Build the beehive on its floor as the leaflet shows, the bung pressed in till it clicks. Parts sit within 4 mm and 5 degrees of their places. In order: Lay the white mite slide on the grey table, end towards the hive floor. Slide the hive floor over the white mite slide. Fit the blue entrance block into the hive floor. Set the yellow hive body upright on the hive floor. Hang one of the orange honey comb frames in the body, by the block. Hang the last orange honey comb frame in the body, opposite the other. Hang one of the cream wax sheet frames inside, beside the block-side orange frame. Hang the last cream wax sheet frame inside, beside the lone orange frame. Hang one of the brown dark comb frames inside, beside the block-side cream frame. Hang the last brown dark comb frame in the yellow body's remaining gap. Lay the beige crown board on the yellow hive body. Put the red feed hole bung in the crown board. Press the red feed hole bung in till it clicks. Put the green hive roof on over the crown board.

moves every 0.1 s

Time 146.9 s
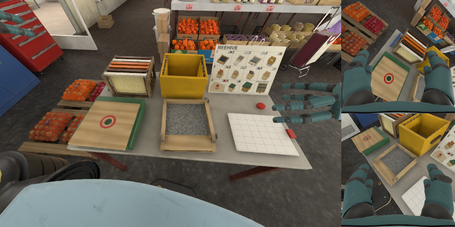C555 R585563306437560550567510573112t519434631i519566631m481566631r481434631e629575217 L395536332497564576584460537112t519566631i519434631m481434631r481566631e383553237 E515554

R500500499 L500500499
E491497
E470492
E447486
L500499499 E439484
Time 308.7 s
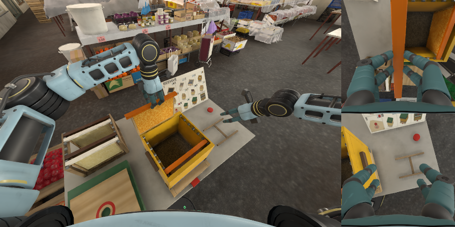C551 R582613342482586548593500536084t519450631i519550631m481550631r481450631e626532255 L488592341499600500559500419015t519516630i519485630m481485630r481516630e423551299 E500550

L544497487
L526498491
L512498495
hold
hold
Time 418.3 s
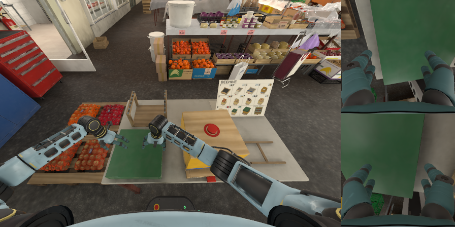C551 R480662322480598500598520500104t519440631i519560632m481560631r481439631e554608279 L426662322520598500598480500104t519561631i519440631m481440631r481560631e389587253 E500550

R500528500 L502528500
R500529500 L502529500
R500528499 L502528499
R500526499 L502525499
R499522499 L503522498
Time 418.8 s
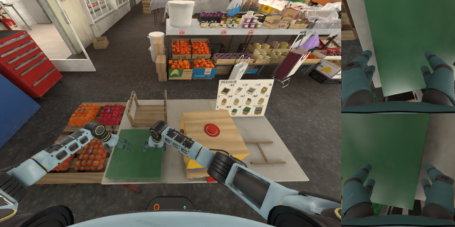C551 R480673323480598499598520500104t519440631i519560632m481560631r481439631e552609277 L426673322520598499598480500104t519561631i519440631m481440631r481560631e393593254 E500550

R495515499 L507515499
R492508499 L510508499
R489502499 L513502499
R488500499 L514500499
R489499499i500497500m500497501 L513500499
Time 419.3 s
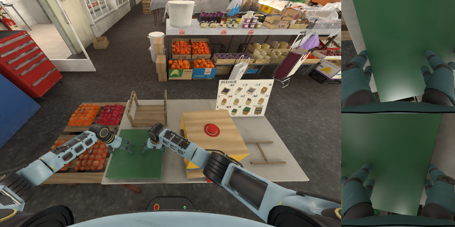C551 R478677323481598499598519500108t519440631i519564630m481564629r481439631e547608277 L428677322519598500598481500109t519561631i519436630m481436630r481560631e395595255 E500550

R491499499i500493502m500494503 L511499499i500506502m500506502
Ri500490503m500490504 L509499499i500510503m500509503
Ri500486504m500486505 L507499499i500513504m500513504
R497498498i500484505m500484506 L505499499i500516505m500515505
R498498498i500482505m500482506 Li500518506m500517506
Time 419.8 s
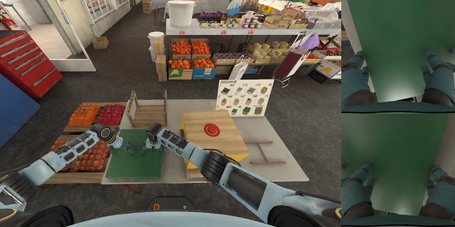C551 R476678323482598499598518500112t519440631i519569628m481570628r481439631e546607277 L430677322519598500598481500112t519561631i519430627m481431628r481560631e396596255 E500550

R499498498i500480505m500480506 L504499499i500520506m500519506
R499498498i500479505m500479505 L503499499i500521506m500520506
R499498498i500479505m500478505 Li500522506m500521505
Ri500479505m500478505 L504499498i500522506m500522505
R497498499i500479505m500478505 Li500522505m500522505
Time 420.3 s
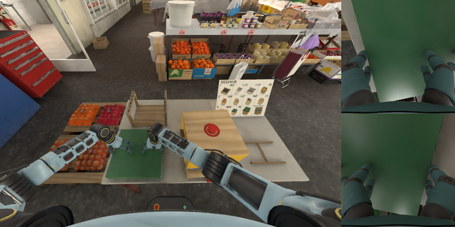C551 R477678323482598499598518500109t519440631i519564629m481565629r481439631e547607277 L429677322518598500598482501109t519561631i519435630m481435630r481560631e395595255 E500550

Ri500478505m500478505 Li500522505m500522505
Rm500477505 Li500523504m500522504
Ri500478504 Lm500522504
Ri500478504m500477504 Li500523504m500522504
R495498498i500478504m500477504 Li500524504m500523504
R495496498i500477504m500476504 L508498499
R495488498m500476504 L508489499i500524504m500523504
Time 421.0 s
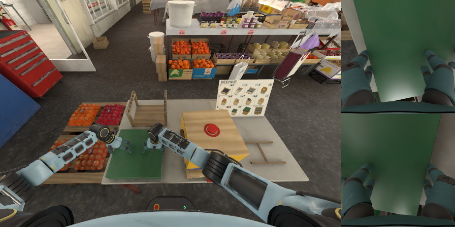C551 R478677323482598500598518500106t519440631i519562630m481562630r481439631e547607277 L428677322518598500598482501107t519561631i519438630m481438631r481560631e395595255 E500550

R494477498i500477504m500476504e505499504 L508478499i500525504m500524504
R494463498i500477504m500476504e507497507 L508464499
R494452497i500477504m500475504 L509454499
R494443497 L509445499i500525503m500524503
R494438498i500476504 L509440498500500498500i500526503m500525503
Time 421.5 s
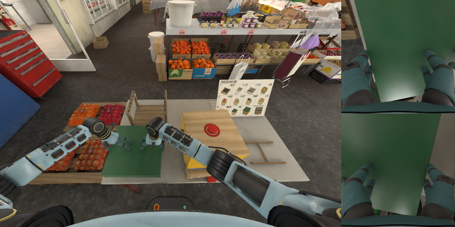C551 R478663323482598500598518500106t519440631i519562631m481562631r481439631e551607279 L428662322518598500598482501106t519561631i519438631m481438631r481560631e391590253 E500550

R494435498m500474504 L508436499e486474501
R494434498 L509435498e488475502
R494433498i500475504 L509434498m500525503
R494432498m500473504 L509434498i500526503
R494432498i500474504e490481517 L509434498
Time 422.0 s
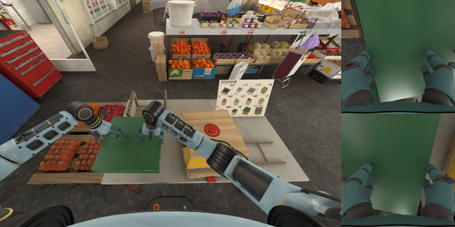C551 R478638323482598500598518500106t519440631i519562631m481562631r481439631e552604283 L428638322518598500598482501106t519561631i519439631m481439631r481560631e386580253 E500550

R494433497m500472503e489479517 L509435498m500526503
R494433497e487477517 L509435498i500527504
R497435497i500473503m500471503e491474519 L512436498
R509443499e503476519 L524445498m500527504
R524455500m500470503e516484516 L538456499i500528504
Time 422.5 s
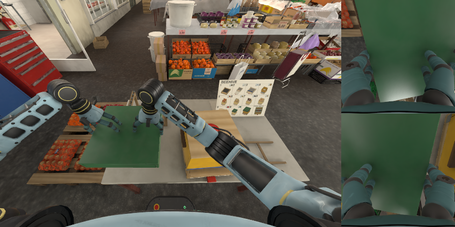C551 R480614323482598500598518500106t519440631i519561631m481562630r481439631e550596290 L431614322519598500598481502107t519561631i519438630m481438630r481560631e385574255 E500550

R540471502500498502500i500473503 L554472501500500498500i500529504m500528504
R550484503i500473503m500470503e537502504 L564484502i500530504m500529504
R555492504i500473503e544503502 L569492502m500530504
R556495503500498501500i500472503m500470503e549500501 L570496502500500499500i500531504
R556496503m500469503e556492501 L570497501501499498500m500531504e533510540
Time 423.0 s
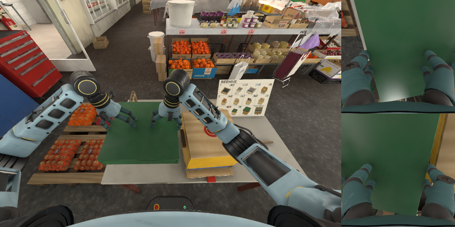C551 R499610325481598499598519501105t519440631i519561631m481561631r481439631e565595292 L449609324518598500598482503107t519561631i519438630m481438630r481560631e393581268 E500550

R556497503500498501500e562484501 L570497501i500532504e535506539
R556497503500498501500e567476499 L571497501501499498500i500532503e538505538
R557497503e567470495 L571497501m500532503
R557497503500498502500i500471503m500468503e565467490 L572497501i500532503
R557497503500498502500e557473484 L571497501500499498500i500533503
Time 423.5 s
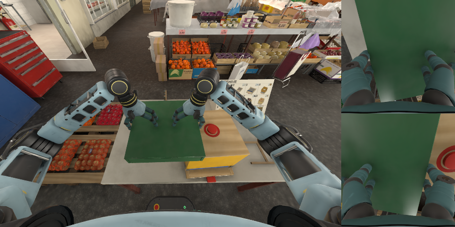C551 R525610328481598499598519503105t519440631i519561631m481561631r481439631e592587290 L476610326518598500598482504106t519561631i519438631m481438631r481560631e406583283 E500550

R556497503 L571497501m500532503
R555497503500498501500 L570497501
R555497503500498501500m500467503 L570498501501499498500i500533503m500532503
R555497503500498501500i500470503 L570498501m500533503
R555498503500498501500 L570497501
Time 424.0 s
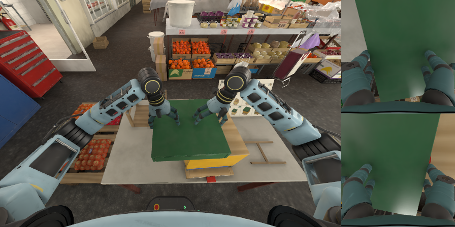C551 R550609331481598499598519505105t519440631i519561631m481561631r481439631e610581281 L500610328518598500598482506105t519561631i519439631m481439631r481560631e426584293 E500550

R554498503500498501500 L570497501501499497500i500534503
R554498503m500466503 L569497500m500533503
R553498503500498501500 L569497500501499497500
R552498503i500469503 L568497500e558484507
R549500502500498501500 L565499500501499498500m500533503
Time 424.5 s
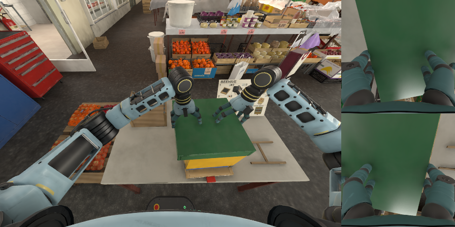C551 R572610333481598498598519506105t519440631i519561631m481561631r481439631e620576271 L522610330518598500598482508105t519561631i519439631m481439631r481560631e447581298 E500550

R536507501501498501500m500465503 L552506500
R521514500 L536512499m500534503
R506513499 L522511498
Rm500465503 Li500534502
Ri500468503m500464503 L508501498
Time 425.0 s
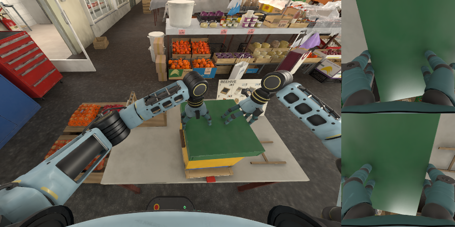C551 R584614335481598498598519507105t519440631i519561631m481561631r481439631e622574266 L534614331517598501598483509105t519561631i519440631m481440631r481560631e456579298 E500550

L507498497501500497500
hold
R491498497
R490498497500499502500 L507497497
Ri500468502m500463503
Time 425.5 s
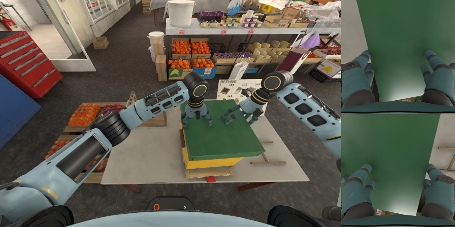C551 R584614335482598498598518507105t519440631i519561631m481561631r481439631e623574266 L534614331518598502598482509104t519561631i519440631m481440631r481560631e457579298 E500550

R488501498 L505500498
R487505500i500467502 L503503499
R486509500 L503507499500500498500
R487511499 L505509499
R488512498 L506510498
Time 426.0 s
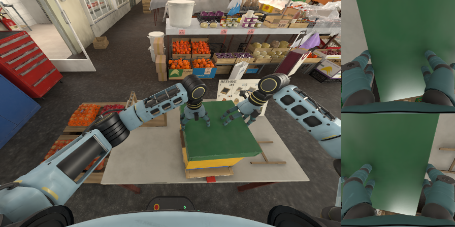C551 R584617335482598498598518507104t519440631i519560631m481560631r481439631e622575266 L533618331517598501598483509104t519561631i519440631m481440631r481560631e456581298 E500550

R489511498500499503500 L507509498
R489512497 L507510497
R489512497 L507511497
R489513497 L507512497
R489513497i500469503 L507512497i500533502
